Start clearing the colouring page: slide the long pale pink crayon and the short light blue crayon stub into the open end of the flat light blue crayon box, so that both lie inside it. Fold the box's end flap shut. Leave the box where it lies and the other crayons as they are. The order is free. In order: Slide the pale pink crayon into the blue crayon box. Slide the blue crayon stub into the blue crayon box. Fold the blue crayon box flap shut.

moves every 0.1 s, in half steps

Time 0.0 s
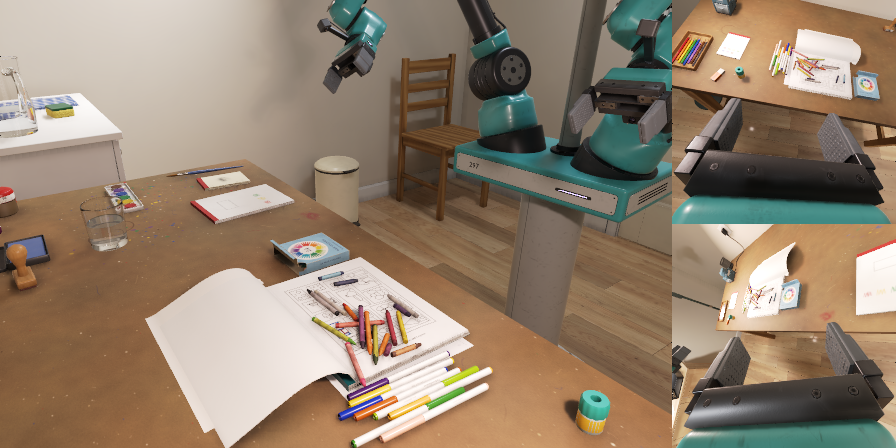C525 R507546555470547417433551554094 L601548438432551447441506581094

L500500500500500500460
L489506493502496500460
L472516485504490500460
L451526473506484501460
L434536463510480501460
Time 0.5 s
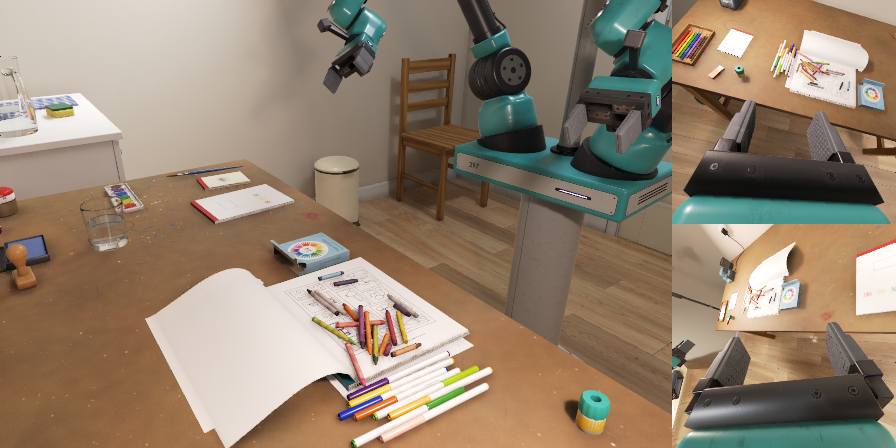C525 R507546555470547417433551554094 L593552433437553443434502575060

L423544456512476501463
L421544454512474501500
L419546452512472501500
L419544454512472501500
L419546454514474501500
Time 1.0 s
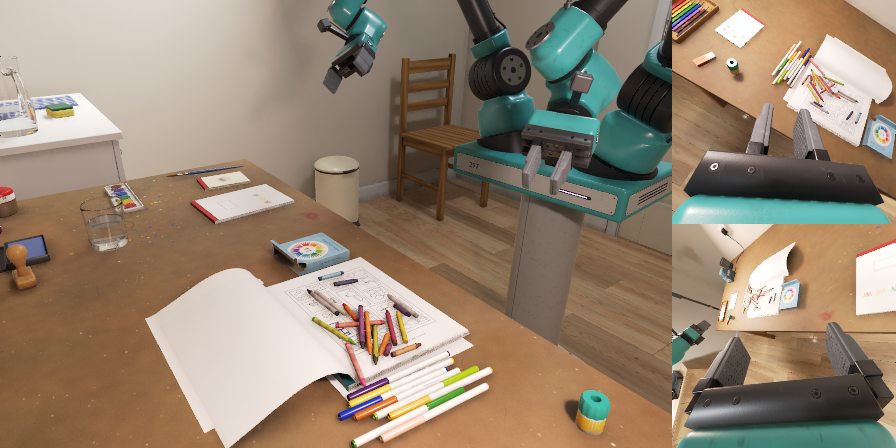C525 R507546555470547417433551554094 L570565421453560436417494556028

L419546454514474503500
L419544454512474503500
L419546454512472501500
L421546454512472501500
L417546454512474501500
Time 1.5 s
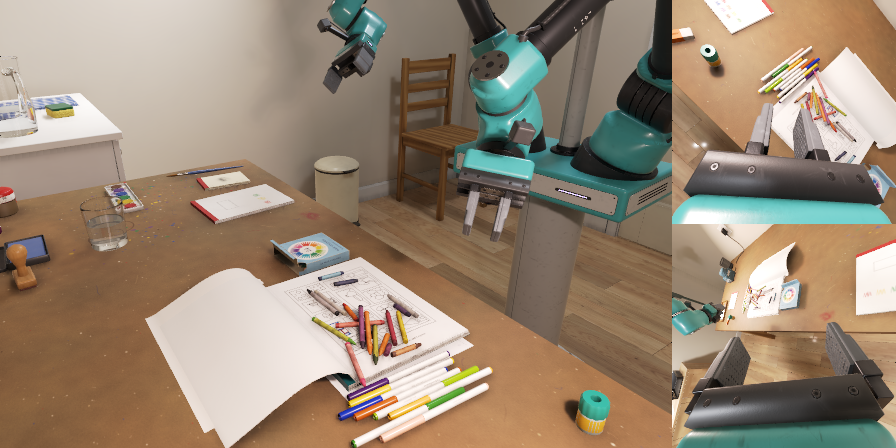C525 R507546555470547417433551554094 L548578408469568433406488531028

L419544456512474503500
L419546456512474503500
L417546454512474501500
L417546454512472501500
L423544458512474503500
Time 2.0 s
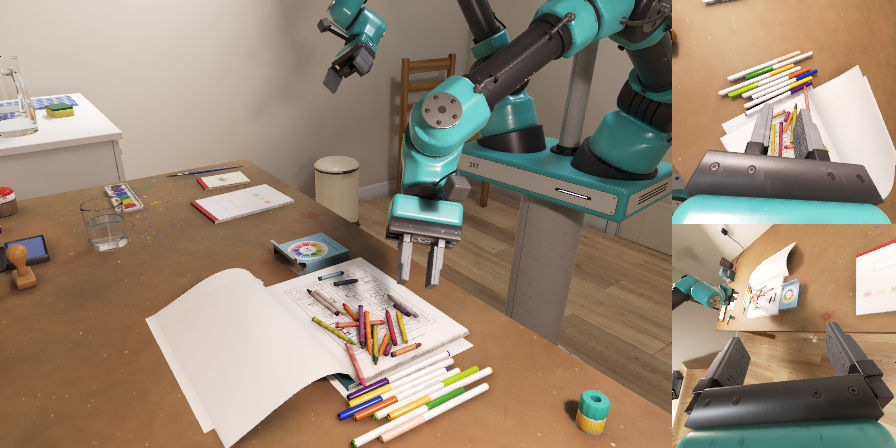C525 R507546555470547417433551554094 L525591396486576437401485504028

L430540461510476501500
L442532466508480501500
L455524476506486501500
L474512485502492502500
L489506495
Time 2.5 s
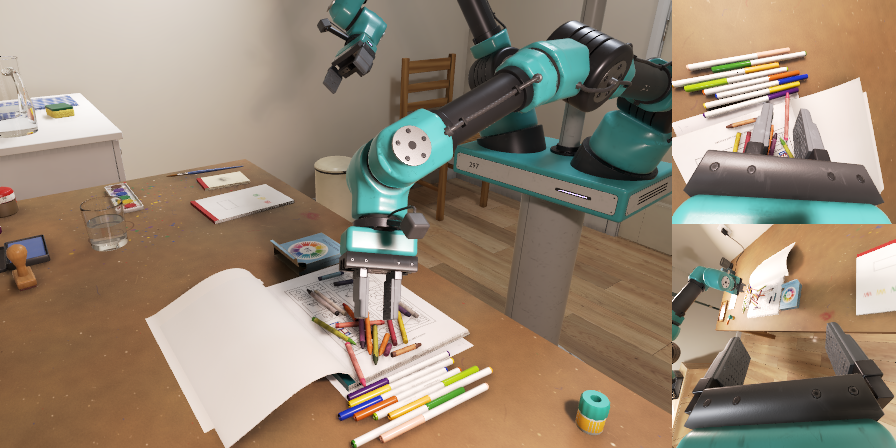C525 R507546555470547417433551554094 L513598390494580440402484489028

hold
hold
hold
L493516493500500500489
L487534487
L482548486
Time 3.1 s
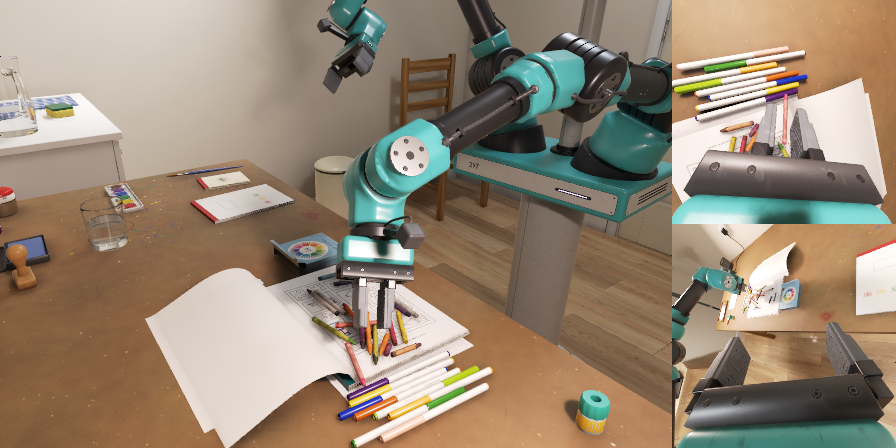C525 R507546555470547417433551554094 L511602388494580440402484489017

L482544486
L487536489
L493520495
L498516498
L500516498
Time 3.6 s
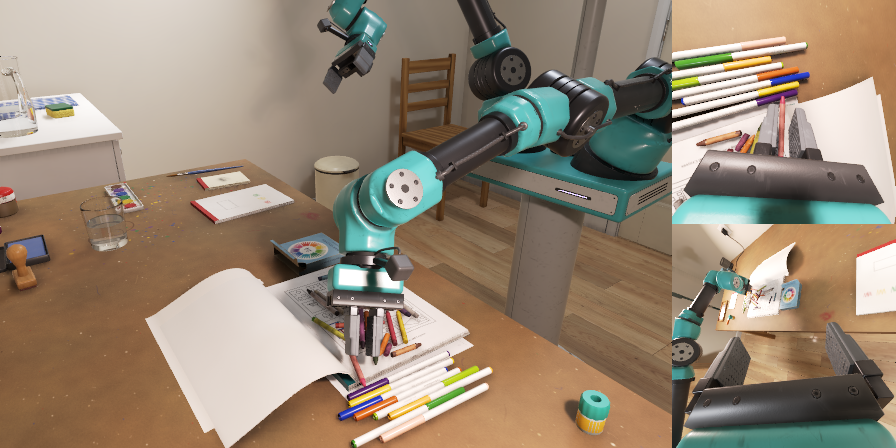C525 R507546555470547417433551554094 L508610386494580440402484489017

L498516500
L498514500
L500508500
hold
hold
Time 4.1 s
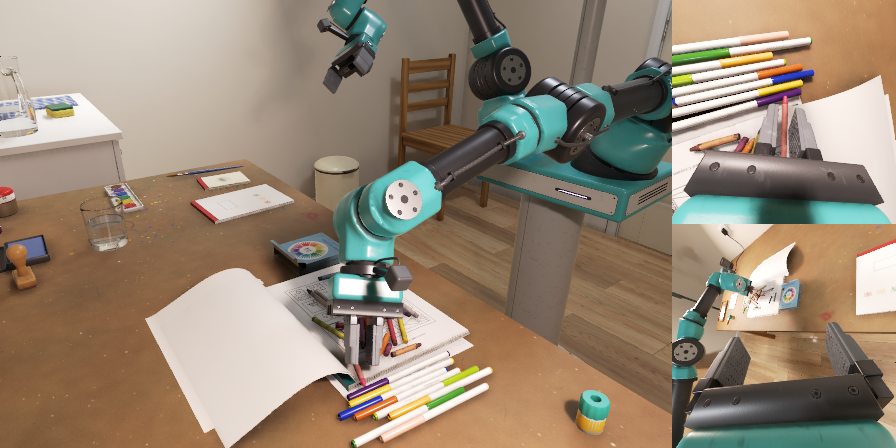C525 R507546555470547417433551554094 L508613386493580440402484490017

L500502500
hold
L500502500
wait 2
L500502500
L500504500
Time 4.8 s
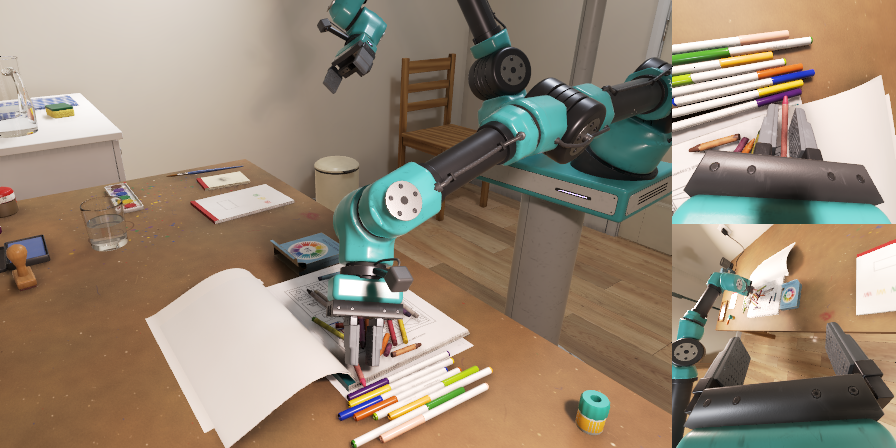C525 R507546555470547417433551554094 L508613386493580440402484490017

L500504500
L500500500
hold
hold
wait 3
L498500500500500500483
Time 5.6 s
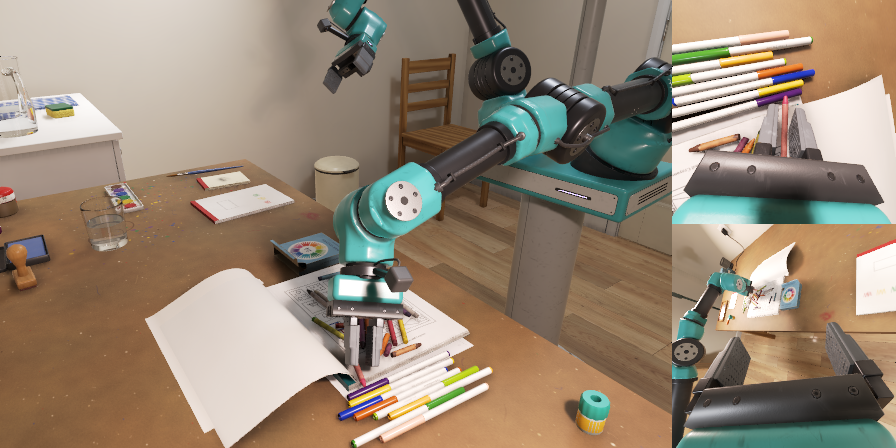C525 R507546555470547417433551554094 L508613386493580440402484490017

hold
hold
hold
hold
hold
hold
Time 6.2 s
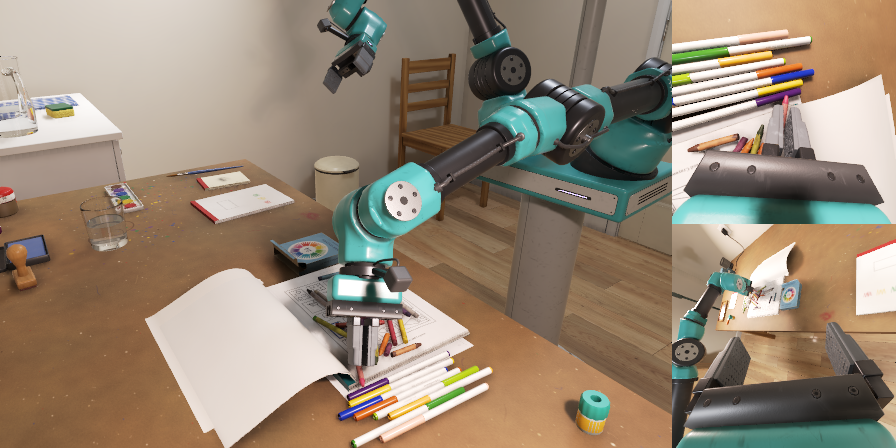C525 R507546555470547417433551554094 L508613386493580440402484490007

hold
L500476500
L500450500500500498500
L498430502
L493430511500502498500
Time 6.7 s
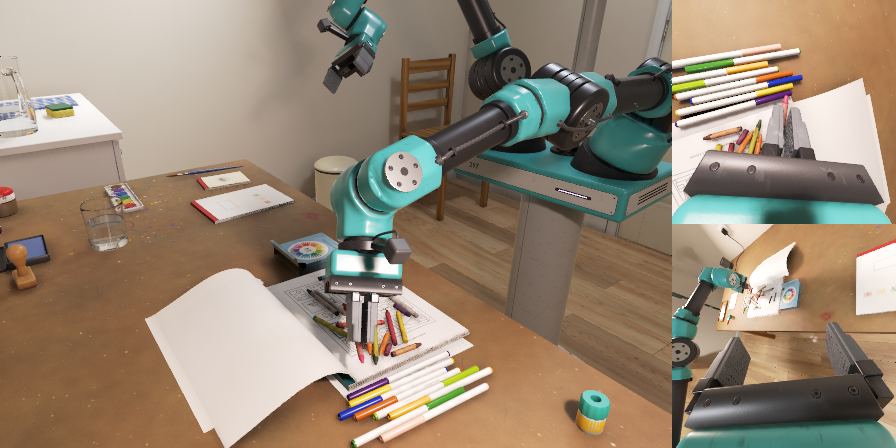C525 R507546555470547417433551554094 L508602386494580440402485490006

L477440531500514498500
L459462552500524496500
L447480568500532496500
L442494576500536496500
L440500579500536496500
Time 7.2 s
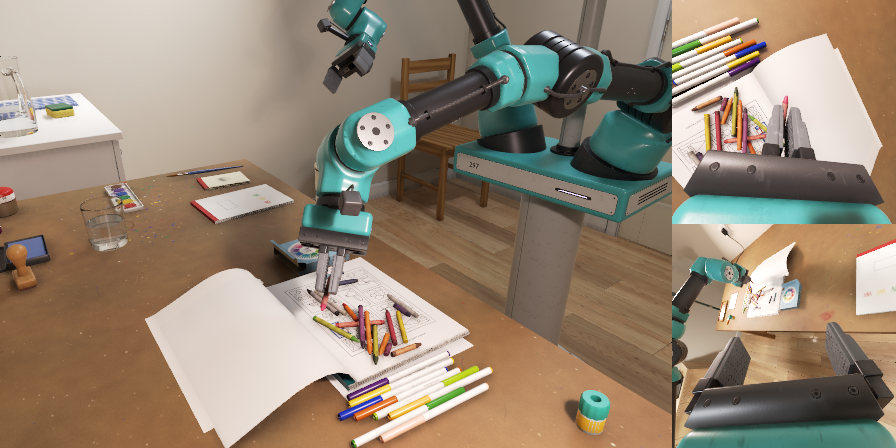C525 R507546555470547417433551554094 L495595403481580443402489517006

L438502579499536494500
L438502579497536494500
L440502581498536496500
L440500581500536496500
L440500579500536496500
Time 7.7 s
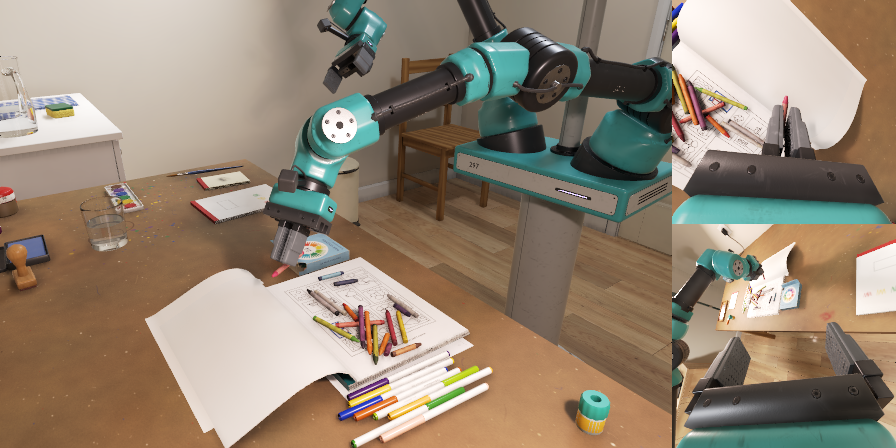C525 R507546555470547417433551554094 L478595425467580451413494549006

L440500581500538496500
L440502583499538494500
L438500581497536494500
L440502579498536496500
L444502576500536496500
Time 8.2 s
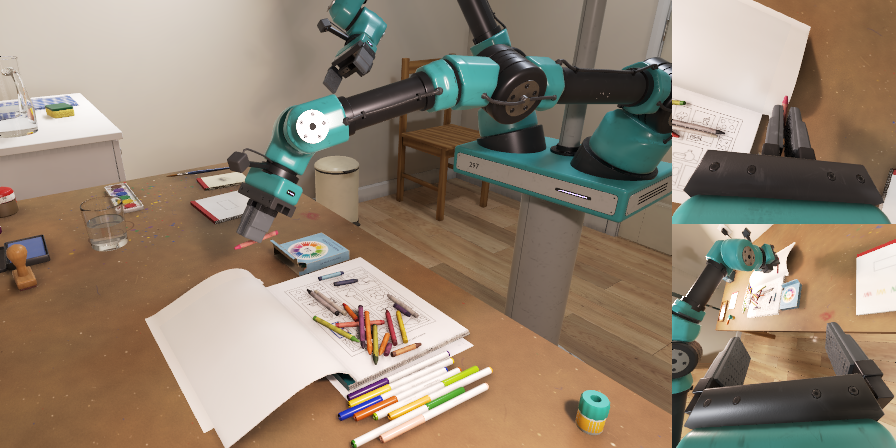C525 R507546555470547417433551554094 L462595448455582464435499576006

L449506570500532496500
L463520552498522498500
L477536533498514498500
L489552515
L497562506500502500500
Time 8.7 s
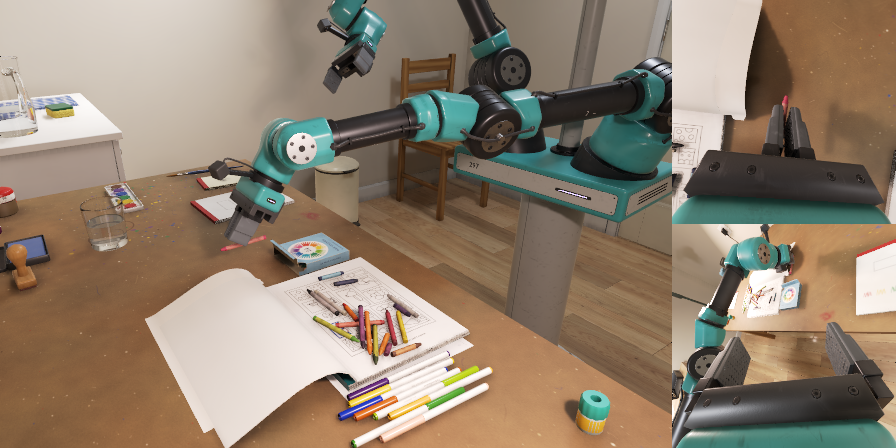C525 R507546555470547417433551554094 L455604459452582470448501585006

L500554500500502504500
L502544500499500506500
L502522500
hold
hold
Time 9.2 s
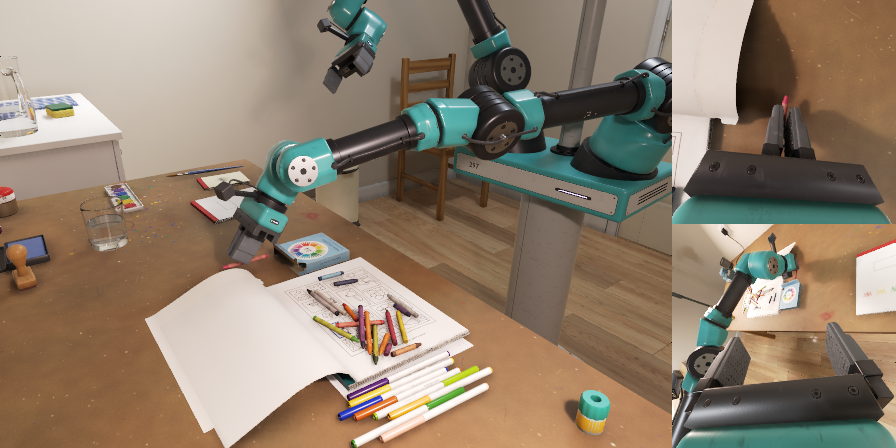C525 R507546555470547417433551554094 L455612459449581470448500585006

L509508507502502498500
L515516512502502496500
L517512512
L517508512
L517502510
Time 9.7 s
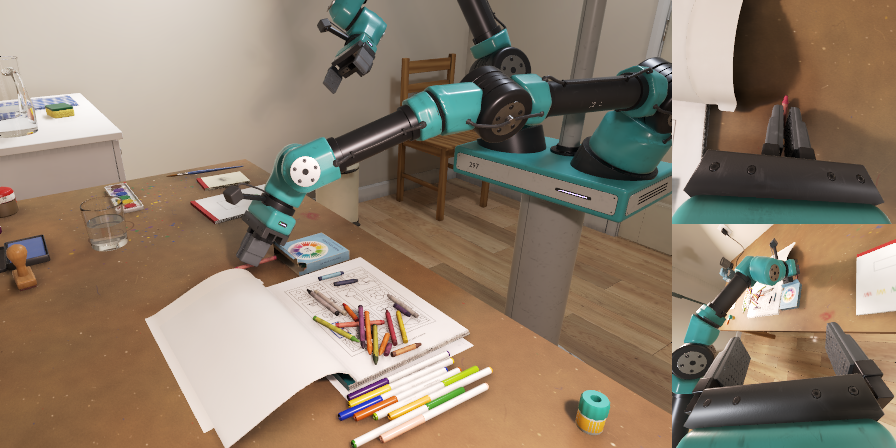C525 R507546555470547417433551553094 L459615461451582470449500586006

L517502512
L517500510
L515502511
L509504507
L504510504
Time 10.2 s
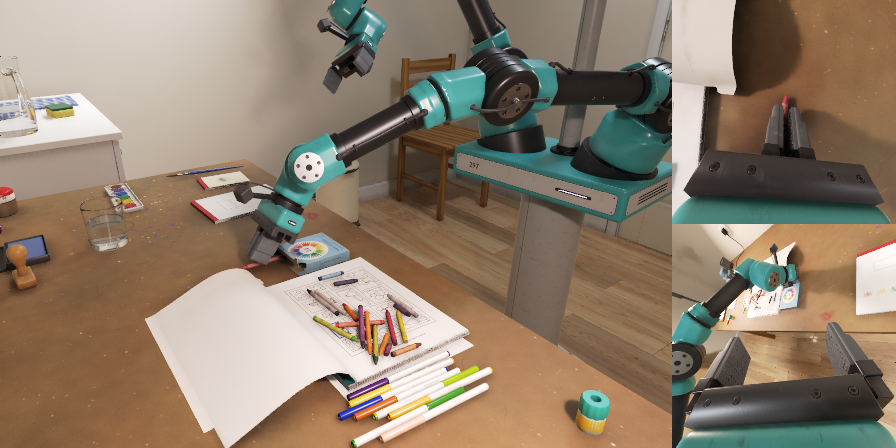C525 R507546555470547417433551554094 L462615464451582471449500586006

L502512498
L500512498
hold
hold
L500506500500500500510
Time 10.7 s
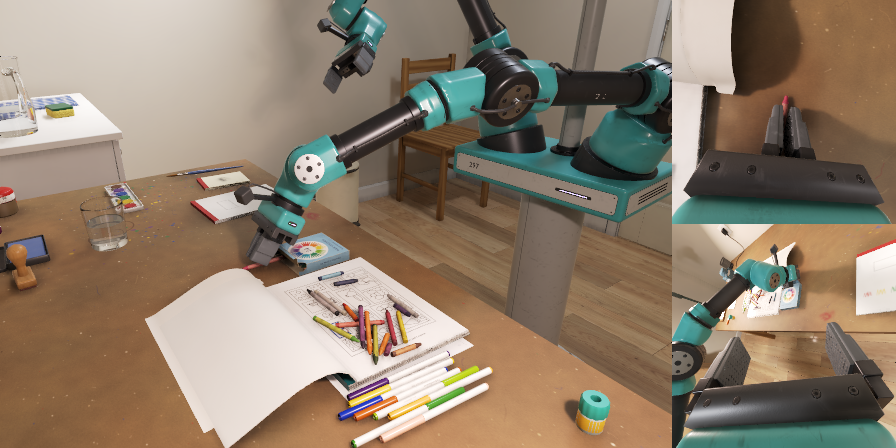C525 R507546555470547417433551554094 L462616464451582471449500586007

L500500500500500500509
L500496500
hold
L500498500
hold
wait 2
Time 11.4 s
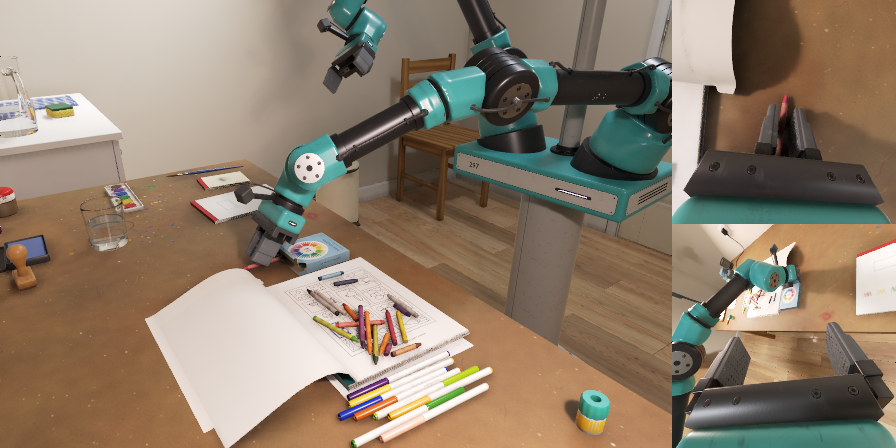C525 R507546555470547417433551554094 L463616464451582471449500586016

L489492493498500502500
L478486484497498506500
L465488475493496511500
L457492470489494515500
L461496474489494515500
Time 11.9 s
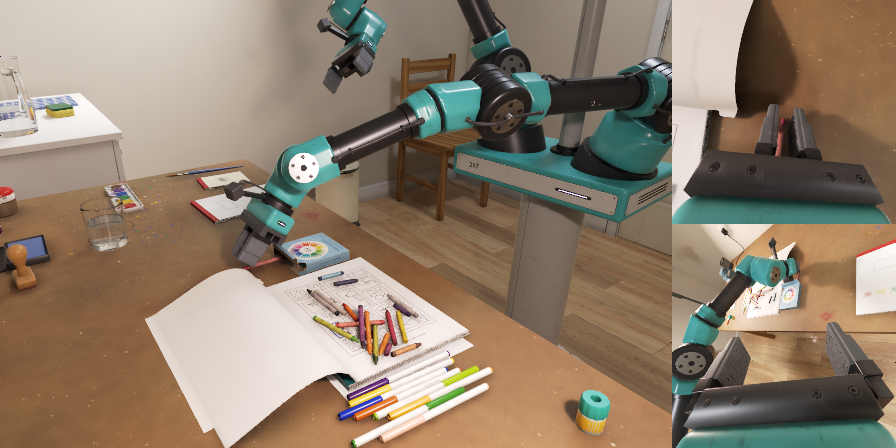C525 R507546555470547417433551554094 L455613459446576465446500584016

L470498481493496511484
L483502490497498506500
L496508496
L500510500
L500512502
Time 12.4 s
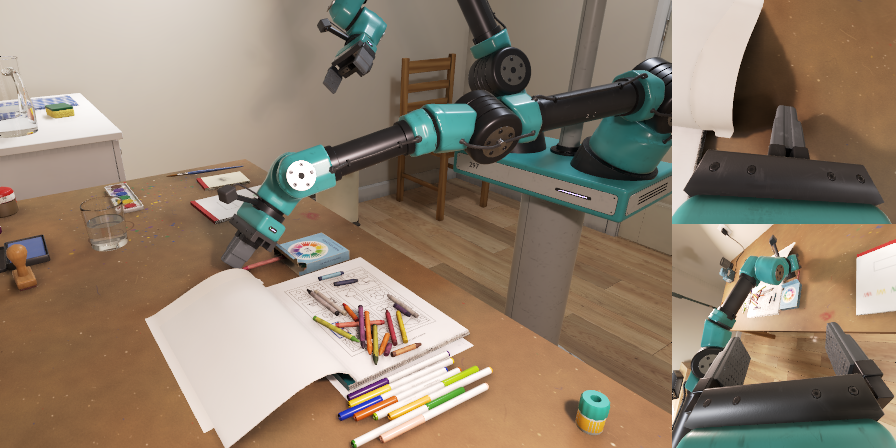C525 R507546555470547417433551554094 L452614457442572462445500583000

L509506507503500494500
L517504512509500485500
L522502516512500481500
L526504517516500478500
L528502517514500480500
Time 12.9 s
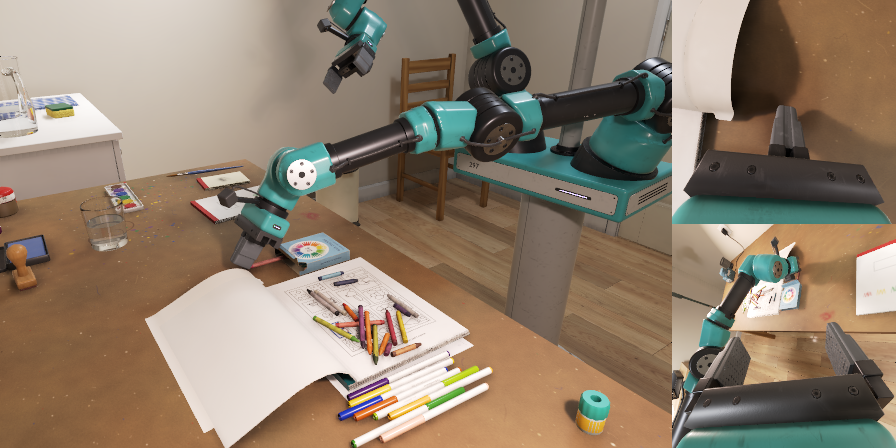C525 R507546555470547417433551554094 L456615460453582469445500583000

L528502517512500483500
L526502517510500483500
L526504517510500483500
L524502516511500485500
L517506512509500489500
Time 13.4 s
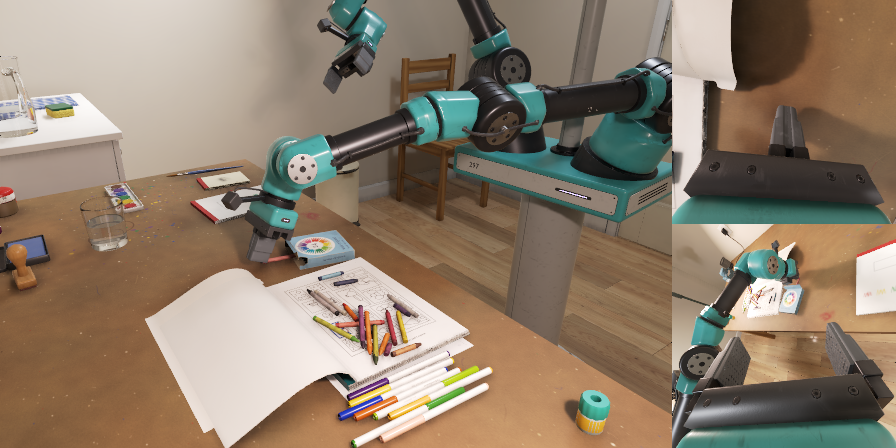C525 R507546555470547417433551553094 L463616464466591478445500583000

L509506505505500493500
L504504502
hold
hold
L494498499496502504500
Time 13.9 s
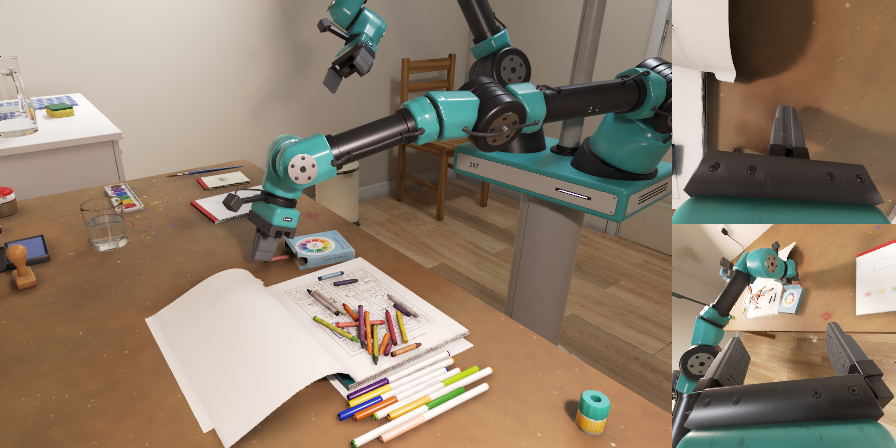C525 R507546555470547417433551554094 L464616465469593480445500583000

L485492495493502509500
L477490492489504513500
L475496493488504517500
L481504496491502513500
L492510497
